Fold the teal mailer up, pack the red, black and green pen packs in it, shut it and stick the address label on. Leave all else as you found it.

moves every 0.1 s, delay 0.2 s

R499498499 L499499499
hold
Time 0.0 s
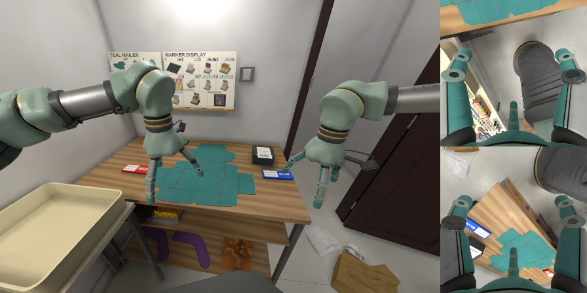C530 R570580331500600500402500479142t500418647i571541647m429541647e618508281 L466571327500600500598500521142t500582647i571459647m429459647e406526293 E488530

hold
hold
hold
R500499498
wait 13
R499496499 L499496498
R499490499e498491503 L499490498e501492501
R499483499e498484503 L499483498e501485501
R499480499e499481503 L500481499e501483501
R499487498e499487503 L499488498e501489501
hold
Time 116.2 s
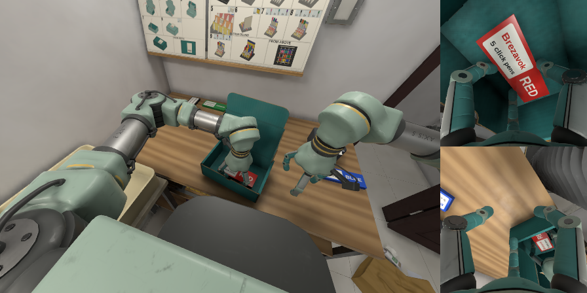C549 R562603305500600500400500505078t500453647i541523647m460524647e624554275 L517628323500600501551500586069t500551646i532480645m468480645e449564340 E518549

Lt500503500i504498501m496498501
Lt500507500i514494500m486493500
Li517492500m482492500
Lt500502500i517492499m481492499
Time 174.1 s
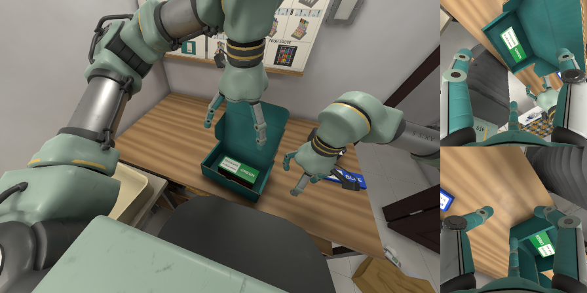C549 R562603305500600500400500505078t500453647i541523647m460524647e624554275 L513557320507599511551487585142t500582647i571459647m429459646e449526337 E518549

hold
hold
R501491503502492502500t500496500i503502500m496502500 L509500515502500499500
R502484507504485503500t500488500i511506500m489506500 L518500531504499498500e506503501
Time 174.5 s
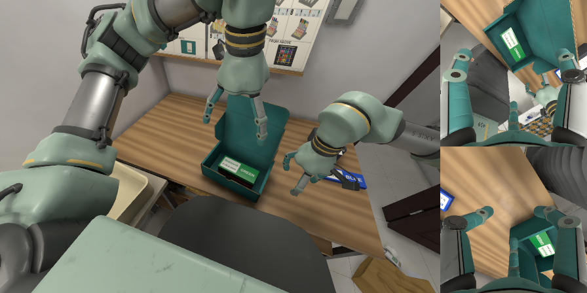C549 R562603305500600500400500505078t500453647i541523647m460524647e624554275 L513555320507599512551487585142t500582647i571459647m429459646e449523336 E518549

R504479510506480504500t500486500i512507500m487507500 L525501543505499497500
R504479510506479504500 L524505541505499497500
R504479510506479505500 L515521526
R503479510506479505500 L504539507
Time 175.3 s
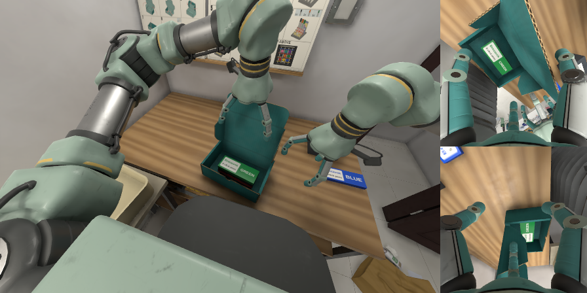C549 R564590312488599509409492459106t500439647i553530647m447531647e628548270 L522570335510598518549479585142t500582647i571459647m429459646e451532338 E518549

R503479511506479505500 L500530500511500493500
R504479510506479504500 L502520504515500491500
R503479510506479504500 L503514506517500490500e489507500
R504480511506479504500 L504517508516500491500e489502500
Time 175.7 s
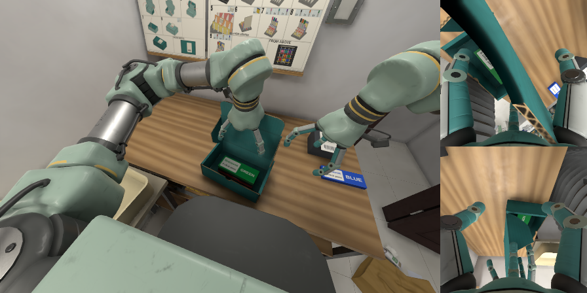C549 R565582317478597512424491436107t500439647i553530647m447531647e629545267 L522584335516595528547468582142t500582647i571459647m429459646e449546340 E518549

R504480513505479505500 L507521513516500492500e493504500
R504482513505481504500 L509523517515500492500e495506500
R502487508503487503500 L510520518514500492500e496501500
L510514515514500492500e502478498
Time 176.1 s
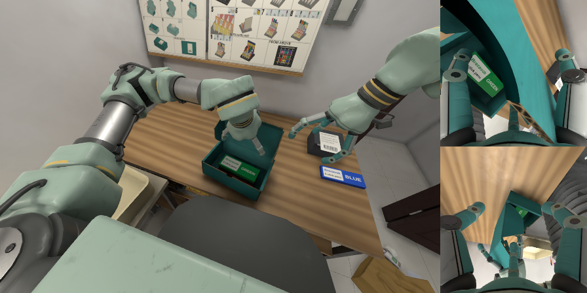C549 R567575321470595512445492417107t500439647i553530647m447531647e630542267 L524589340528583548542445572142t500582647i571459647m429459646e445546341 E518549

R492498502 L507511512512500493500e507459495
R474501510 L504507508508500496500e507458495
R463507517 L501505505504500498500e508472495
R468515516 Lt500497500
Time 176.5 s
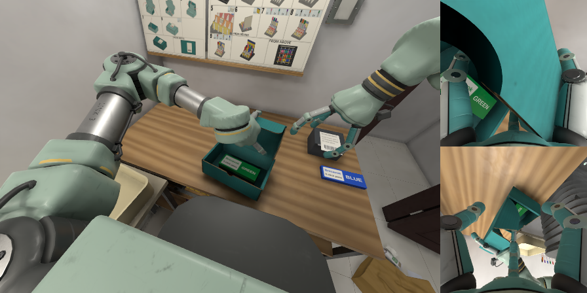C549 R565573323467594511452493413107t500439647i553530647m447531647e629541267 L528594345536571561536429561142t500584646i571459647m429459646e445540340 E518549

R482518509
R494512502 Lt500496501
R498505499501500500500 L499492498499499502500e501491498
Rm501498501 L494471491496499503500t500497502e495473493
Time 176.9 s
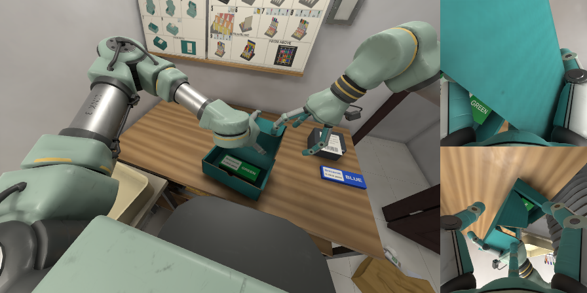C549 R555578328467594510452493413107t500439647i553530647m446532646e623543275 L528595346537569562535428560142t500583645i571459647m429459646e447532338 E518549

R500500499m502498501 L489456484491500505500t500497501i494503500m506504500e488462488
Rm503497501 L481458477487500508500t500499500i490506499m511506500
Rm504496501 L477470473483500510500t500501500m510506500
L476477474481500511500i492505499m510505500
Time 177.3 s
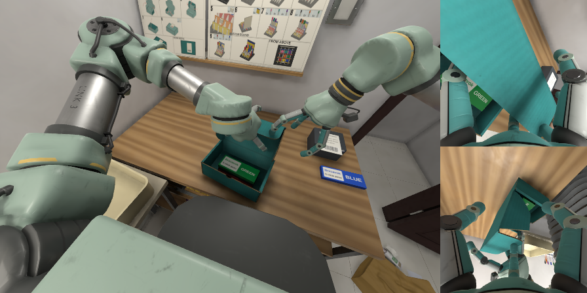C549 R555579328466593511452493412109t500439647i553530647m444533646e623545275 L525585342533575557538434565141t500579647i568461648m432461647e445524336 E518549

Rm505495501 L480477478481500511500t500501500i490506500m510506500
L487475486481500512500i489506500m510506500
L494473495481500512500i489506500m510506500
Rm505495500 L503473505481500511500t500496500i498501500m501501500
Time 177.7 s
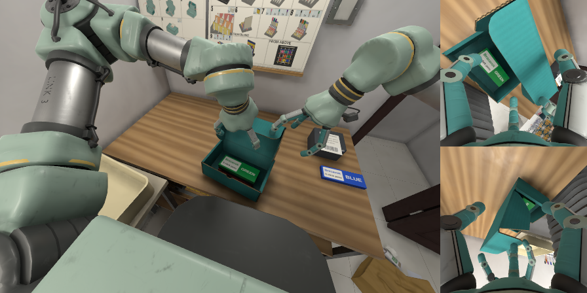C549 R555579328466593511452493412108t500439647i553530647m445533647e623545275 L517576333522590538545456578123t500581647i556468647m445468647e439516332 E518549

Rm505495500 L510479517481500511500t500490501i495503500m506503500
Rm506495500 L519491532482500511500t500492500m503502500
L522501536485500509500t500487499
Rm506496501 L516503525491500505500t500486499
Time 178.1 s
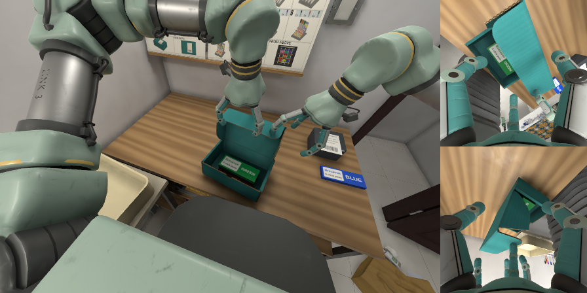C549 R555579328466593511452493412107t500439647i553530647m445531646e623545276 L519568335508599514550484585108t500574647i549472647m452472647e442511330 E518549

L506501510t500485499
Lt500495500i498501500m502501500
Lt500497501i492505500m508504500
Lt500497500i500500501m500499500
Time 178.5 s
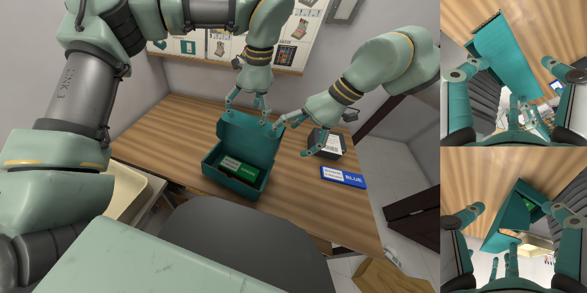C549 R555579328466593511452493412107t500438647i553530647m446530646e623545275 L523569343501600502550497586094t500558646i546473646m454474647e452511331 E518549

Lt500495500i502499500m498499500
Rm505498501 L500499500m496498500
L500499501t500498500
hold
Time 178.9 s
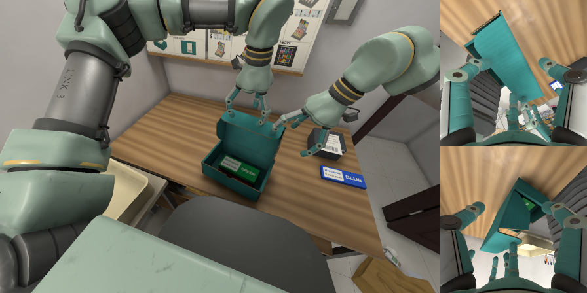C549 R555579328466593511452493412106t500438647i553530647m447530647e623545275 L523569343502600503550496586089t500554647i545474647m455474647e452511331 E518549

hold
hold
L500504499499500500500
L500509500498500501500
Rm504497500 L500512501
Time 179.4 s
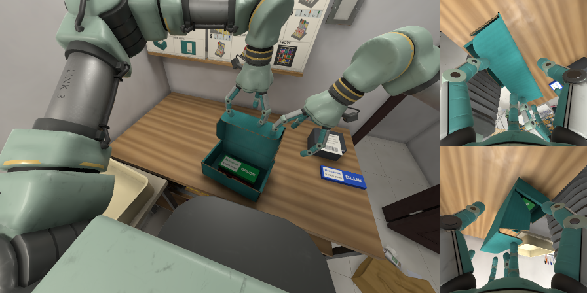C549 R555579328466593511452493412106t500438647i553530647m447531647e623545275 L523569344502600503550496586090t500553647i546473647m454474647e453511331 E518549

R503499499t500504500i496498500m505496500 L500512501498500501500
R519492497t500512500i490494500m510494500 L500507500
R535488496i490494500m510494500 L499504498499500501500
R538499503499499501500t500509500i490494500m510494500 L496505493497500502500
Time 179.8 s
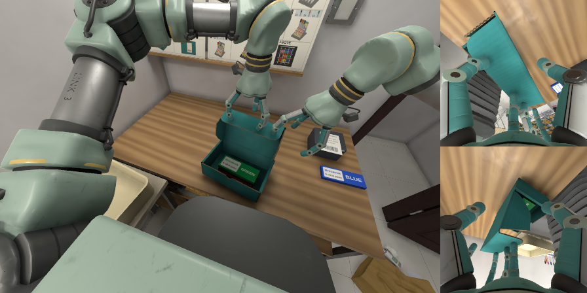C549 R556579328466594511452493412102t500440647i551530647m449529647e623545275 L524573344501600500550499586090t500553647i546473647m454473647e454514332 E518549

R528520513498499502500t500504500i496498500m504498500 L493509488495500504500i500501500
R509538524496498503500t500503500i496498500m504498500 L490512485493499505500
R492546531496498503500t500503500i497498500m503498500 L489514485492499505500
R481548533496498504500t500500499i499500500m501499500 L489514484492500504500
